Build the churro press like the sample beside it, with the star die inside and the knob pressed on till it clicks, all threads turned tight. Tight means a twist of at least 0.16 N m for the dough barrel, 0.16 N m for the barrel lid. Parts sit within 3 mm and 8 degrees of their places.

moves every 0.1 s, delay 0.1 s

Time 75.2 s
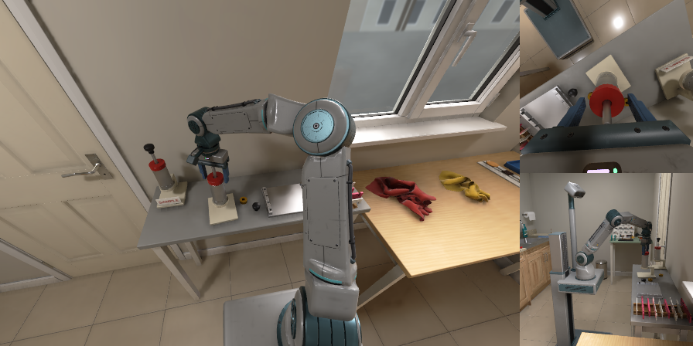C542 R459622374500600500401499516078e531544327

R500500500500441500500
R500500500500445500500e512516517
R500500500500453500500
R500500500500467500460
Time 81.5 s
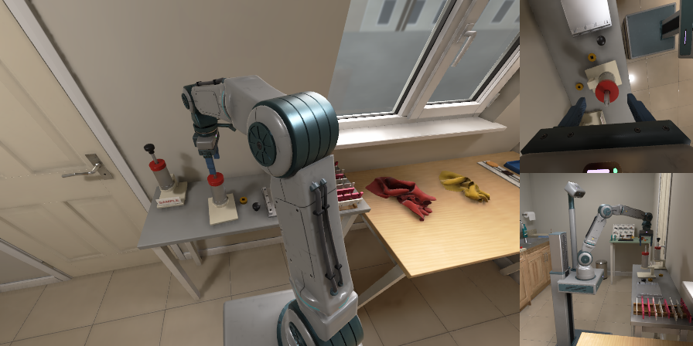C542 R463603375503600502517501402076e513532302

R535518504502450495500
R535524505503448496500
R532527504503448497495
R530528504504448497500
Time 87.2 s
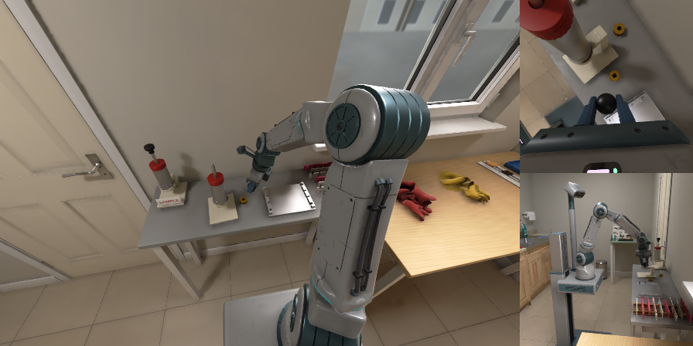C542 R491634378472595512537499593034e537531305

R478448499500517500500
R475449498500516500500
R472452497500516500500
R469454498500517500500
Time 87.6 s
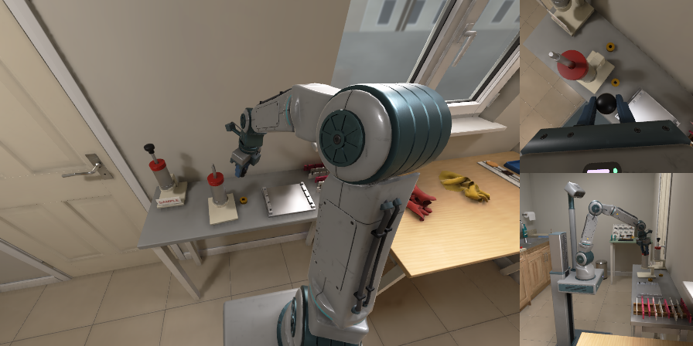C542 R480611377476595518560500580034e530526291

R465458498500517500500
R462462497500517500500
R464472496500514501500
R469481497500511501500
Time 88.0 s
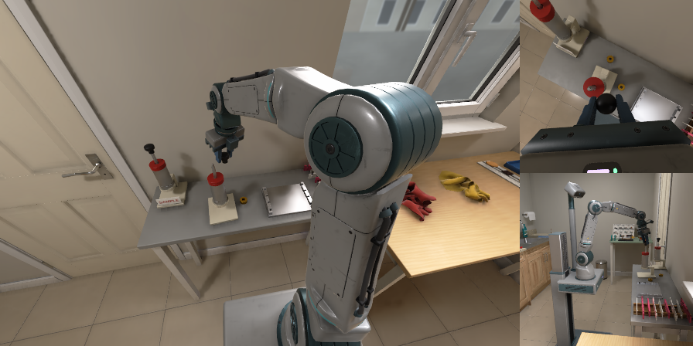C542 R467596376480595523576500565034e527526290

R478492498500508500500
R485500499500506500500
R492505499
R497505499500502500500
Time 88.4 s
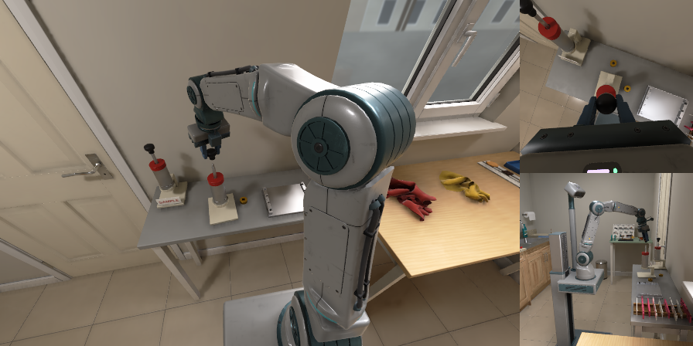C542 R458594375482595525582500557034e524527292

R500503500500501500500
hold
hold
hold
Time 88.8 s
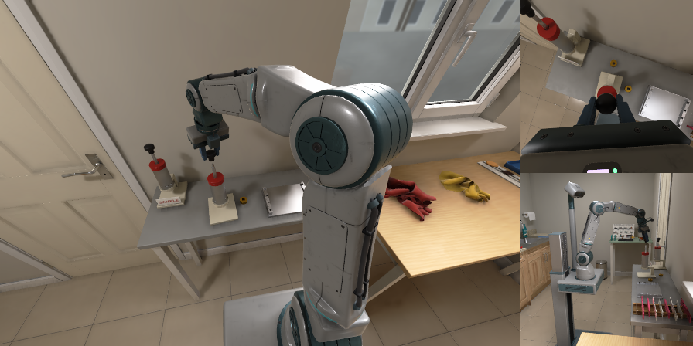C542 R458595375483595525583500556034e524527293

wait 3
R500505500
R500509499
R500510500
R500508500
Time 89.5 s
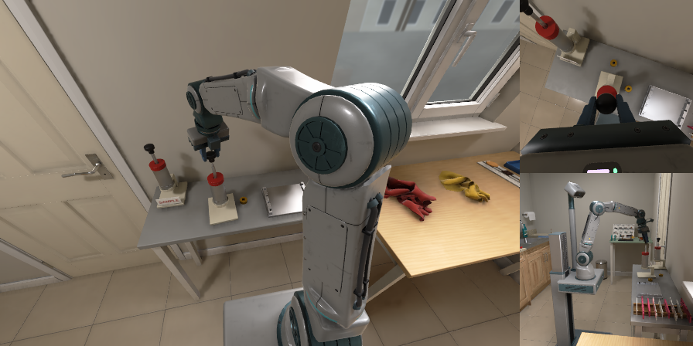C542 R458597375483595525583500556034e524527293

R500508500
R500508500
R500507500
R501507500
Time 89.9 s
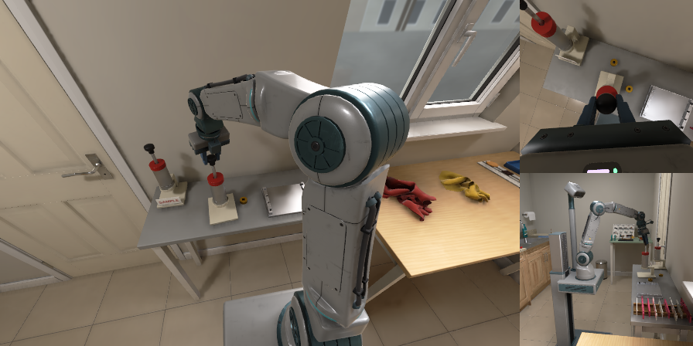C542 R458600375483595525583500556034e523527294

R500505500
R500502500
hold
hold
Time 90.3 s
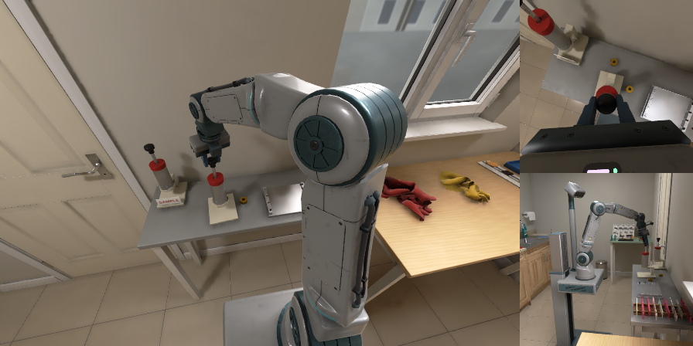C542 R458602375483595525583500556034e523527294

R500503500
R500507500
R501510500
R500513500
R500515500
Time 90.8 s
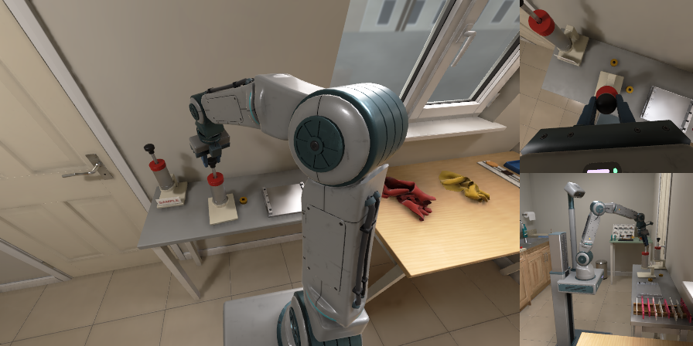C542 R458602376482595526583500556034e523527294

R500517500
R500519501
R500520501
hold
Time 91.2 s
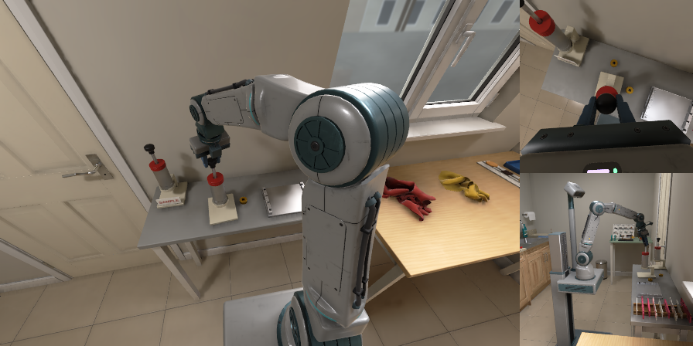C542 R457602376482594527583500556034e523527294

hold
R500514500
R500509500
R500503500
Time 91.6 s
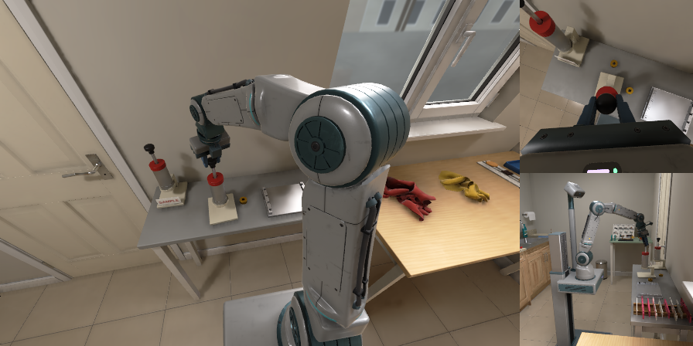C542 R458602376481594527583500556034e523527294

R501497500
R500493500
R500489500
R500491499
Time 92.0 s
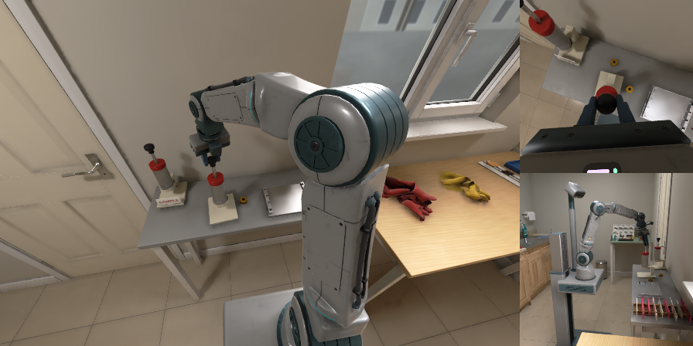C542 R458601375483595525583500556034e523527294

R501494499
hold
hold
hold
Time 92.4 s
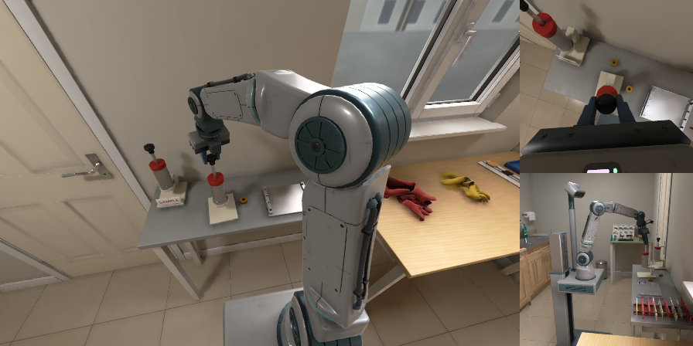C542 R458599375482595525583500556034e524527293

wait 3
R500504500
R500509500
R500510500
R500507500
hold
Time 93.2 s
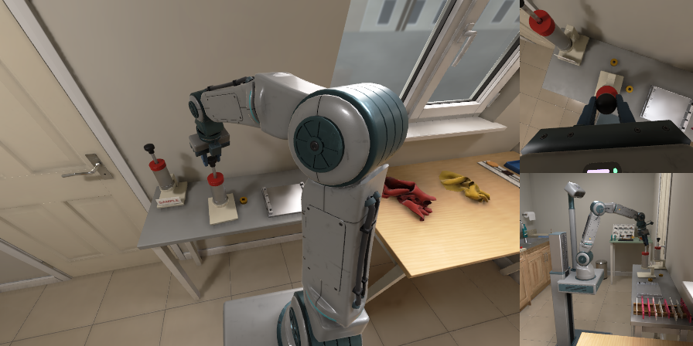C542 R458602375483595525583500556034e523527294

R501501500500500500531
hold
hold
hold
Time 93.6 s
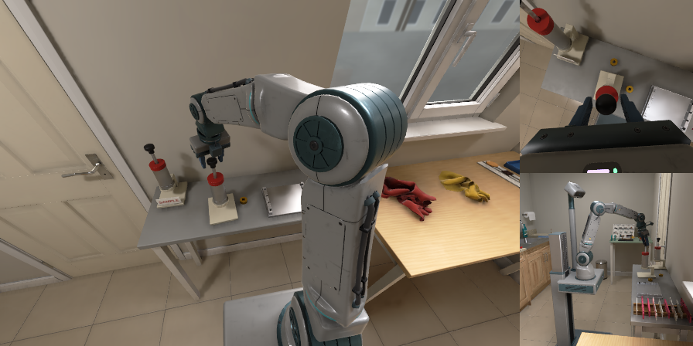C542 R458603375483595525583500556065e523527294

R500499499
R501494498
R503486496
R506472492
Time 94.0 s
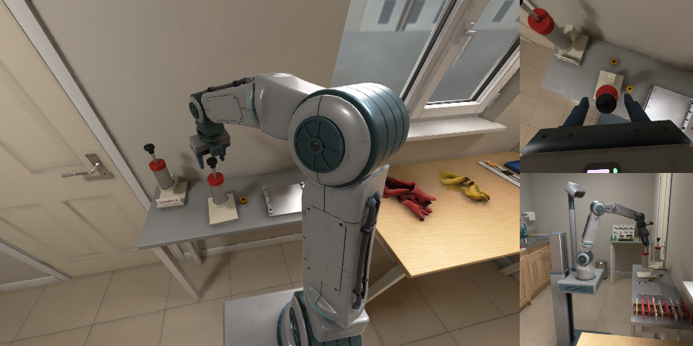C542 R458601375483595525583500556065e523527293

R508461488
R509457486
R508462487
R506473492
